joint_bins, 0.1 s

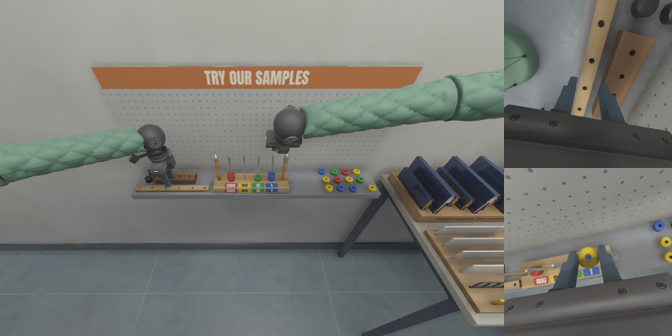R joints 100 41 -111 124 -129 72 93, 735 -105 201, 57 0 -82, 0 -100 0, 31. L joints 76 60 -93 110 78 -78 -38, 705 328 60, 0 -1 -100, 100 0 0, 34. Torso joints 758. Base. Head 0 44. Camera 146 1 671, 72 -1 -70, -1 -100 0

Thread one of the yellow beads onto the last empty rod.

126 119 129 125 128 131 133 54 128 128 128 128 128 128 128 79 129 128 128 128 128 128
